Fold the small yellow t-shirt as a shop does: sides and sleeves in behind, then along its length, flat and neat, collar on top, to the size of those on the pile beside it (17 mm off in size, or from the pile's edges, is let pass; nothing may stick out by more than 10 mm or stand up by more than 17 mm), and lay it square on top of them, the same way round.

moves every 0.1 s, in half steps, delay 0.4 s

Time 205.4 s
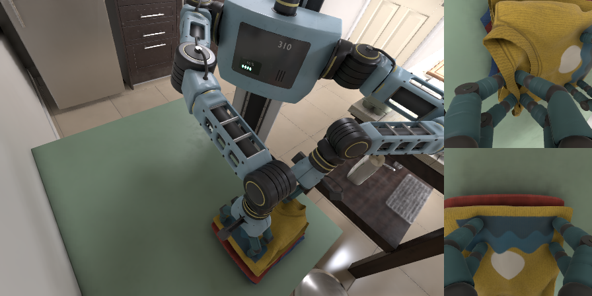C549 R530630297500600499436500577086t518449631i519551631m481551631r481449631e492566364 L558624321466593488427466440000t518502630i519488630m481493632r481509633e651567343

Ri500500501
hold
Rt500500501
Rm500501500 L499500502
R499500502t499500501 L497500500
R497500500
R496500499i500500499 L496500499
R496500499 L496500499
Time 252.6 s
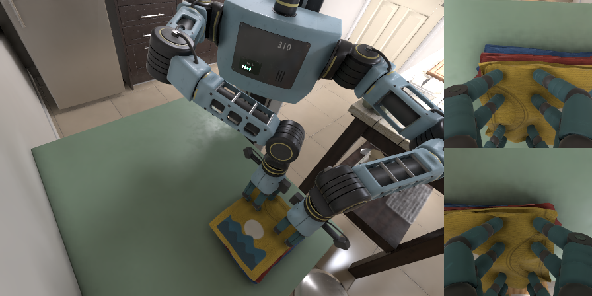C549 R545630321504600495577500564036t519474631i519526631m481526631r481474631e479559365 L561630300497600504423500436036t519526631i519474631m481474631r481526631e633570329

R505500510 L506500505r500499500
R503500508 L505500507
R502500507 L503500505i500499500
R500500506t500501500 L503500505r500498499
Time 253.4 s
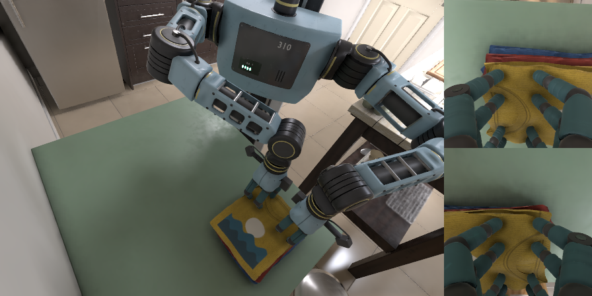C549 R546630323504600495577500564037t519473630i519526631m481526631r481474631e480559365 L563630301497600504423500436035t518526631i519475631m481474631r481527631e635570330

L500504503
R499504504i500501500
hold
R500504503
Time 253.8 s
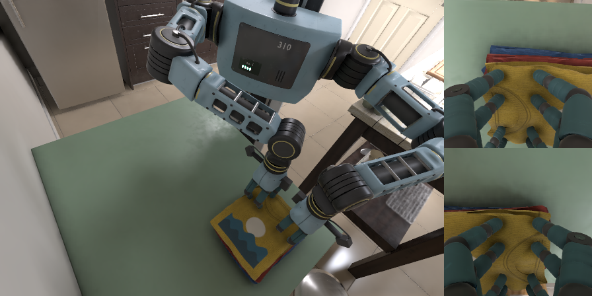C549 R546631323504600495577500564036t519473632i519525631m481526631r481473631e480559365 L563631301497600504423500436035t519526631i519475631m481474631r481526631e635570330

Rr500501500 Lt500499500i500497500
hold
R499504504500502497500t500502499
Ri500502500 Lr500500501
Li500498501
Rt500502500 Lt499499501
Lt499499500
hold
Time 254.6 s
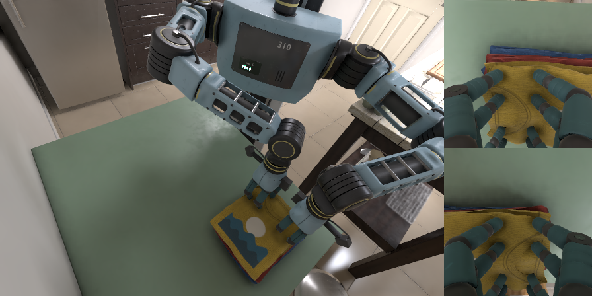C549 R546631323505600494577500564036t518474631i519526631m481526631r481474631e479560365 L563631301496600504423500436036t519526631i519474631m481474631r481526631e635570330

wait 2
Rr500501499
R500502503t500503500
R500498503 L500496503r500500499
R502492504 L500492503t501500500e497490497
R502488504500498500500 L500486503
R499484504i500501501 L500482503
R499482504t500500499i500500501 L500480503i500499500
R497480503500500500500i500499500r500499501 L499480502i500501500
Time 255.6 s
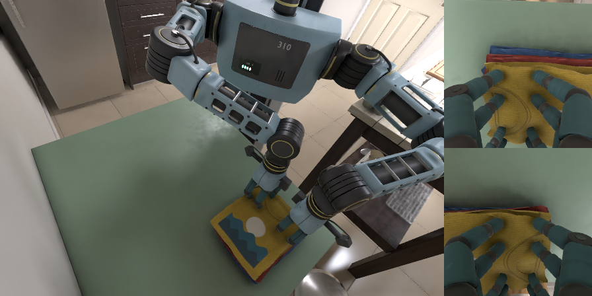C549 R546630323505600495577500564036t518475631i519526631m481526631r481475631e479559365 L563630301497600504423500436036t518526631i519474631m481474631r481526631e635570330

R499478502t500498500 L499478502
R499478502 L499478502
R497478503 L499476502
R496476505 L500476500
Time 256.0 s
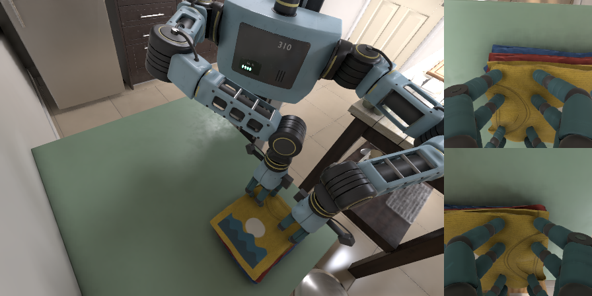C549 R546628323505600495577500564035t518476631i519527632m481526631r481475630e479558365 L564628301497600504423500436037t519526631i519472631m481474631r481526631e635568330

R496474505 L500474500
R496474505 L500474500
R495474506 L501472498
R495472506 L501472498
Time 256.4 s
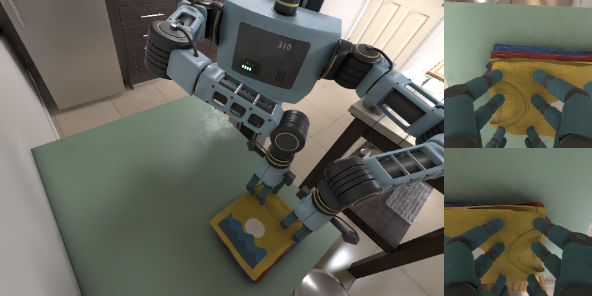C549 R546624323505600495577500564036t518475631i519526631m481526631r481474631e478556365 L564624301496600504423500436036t519526631i519473631m481474631r481526631e635567330

R493470508 L501470498
R495472506 L501474498
L500482500498500499500
hold
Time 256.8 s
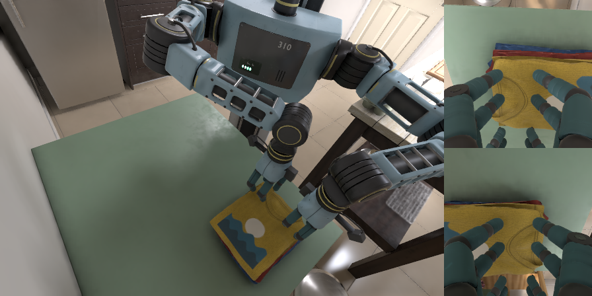C549 R545619324505600495577500564036t518475631i519526631m481526631r481474631e477554366 L564619300497600504423500436036t519526631i519473631m481474631r481526631e635565330

hold
hold
R499508502 L497508503
R500516500 L495518503
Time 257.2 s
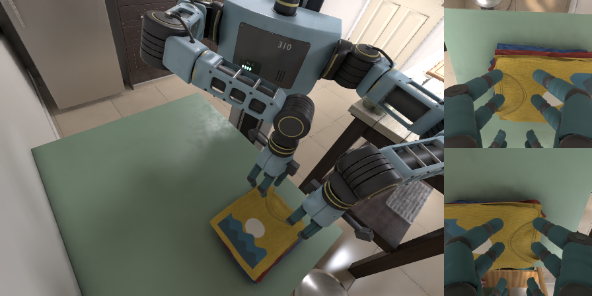C549 R545616324505600495577500564036t518475631i519526631m481526631r481474631e477552366 L564616300497600504423500436036t519526631i519473631m481474631r481526631e635564330

R500524497 L493524505
R501526496 L495524503
R501524496 L495524503
R500522497500502500500 L495522503
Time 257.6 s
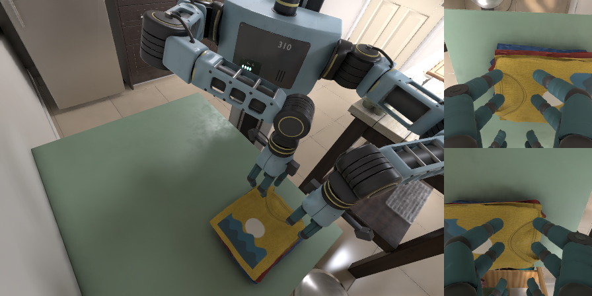C549 R545617324504600495577500564036t518475631i519526631m481526631r481474631e477553366 L564617300497600504423500436036t519526631i519473631m481474631r481526631e635565330

R498522499 L495522506
R498520499 L496520505500500500500
R498518499 L496518505
R498516499 L496516502
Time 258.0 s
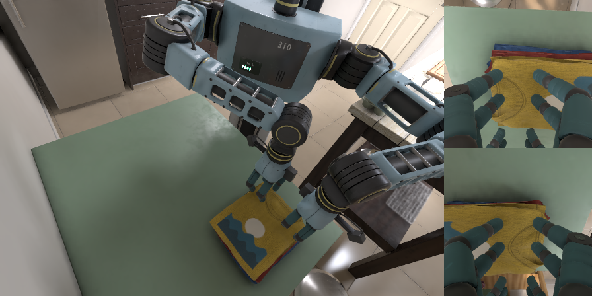C549 R545621323504600495577500564036t518475631i519526631m481526631r481474631e478555365 L563622300497600504423500436036t519526631i519473631m481474631r481526631e634566329

R498516499 L497516503
R498516499 L497516503
R500516500 L497514503
R499514502 L497514503
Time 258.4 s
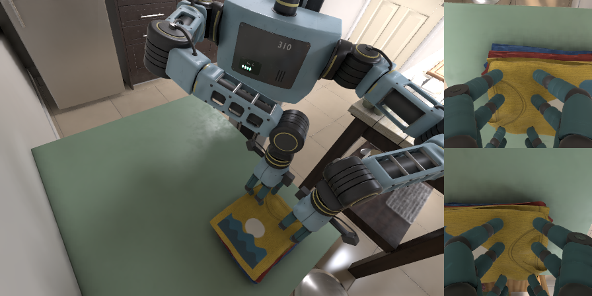C549 R545625322504600495577500563036t518475631i519526631m481526631r481474631e478557365 L562625300497600504423500436036t519526631i519473631m481474631r481526631e634568329

R499512502 L499512502
R499510502 L499510502
R500508500 L499508502
R499506502 L500506503
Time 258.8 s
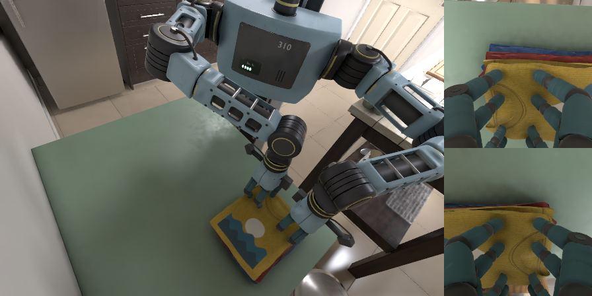C549 R545628322504600495577500563036t518475631i519526631m481526631r481474631e479558365 L562628300497600504423500436036t519526631i519473631m481474631r481526631e634569329

hold
R499502504 L502502504
R502500507t500499500 L502500504
R503500508 L503500505t499500500
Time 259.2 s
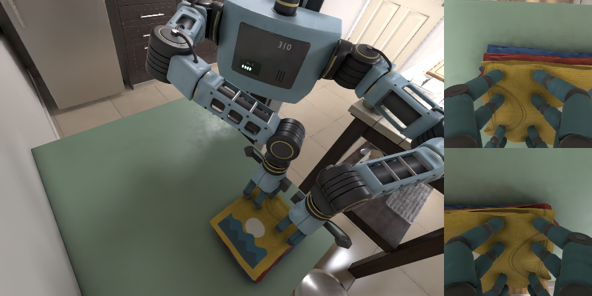C549 R545630322504600495577500563036t518475631i519526631m481526631r481474631e479559365 L562630300497600504423500436036t519526631i519474631m481474631r481526631e633569329

R504500511 L505500507r500500501
R504500511r500501499 L505500507
R502500510 L505500507
R501500508 Li500500499
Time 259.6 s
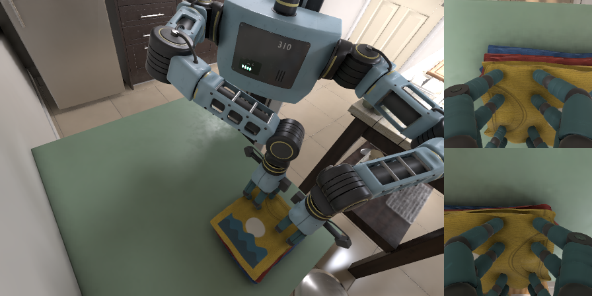C549 R545630322504600495577500563036t518474631i519526631m481526631r481474631e479559365 L563630301497600504423500436036t519526631i519474631m481474631r481526631e634569329

R500502506 L502500504
R500502506t501501500 L502502504
R502504504 Lt501500500
Rr500500501 L500502503
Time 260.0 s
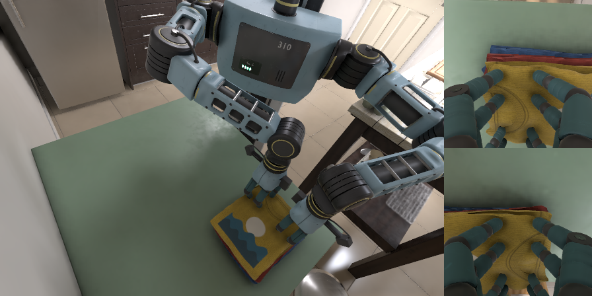C549 R546630323504600495577500564037t518473631i519526631m481526631r481474631e479559365 L563630301497600504423500436035t518526631i519474631m481474631r481527632e635569330

Ri500501500 L500502503r500499499
Li500499501
R499498504t500502500 L500498503
R497494503 L500494503r500499500
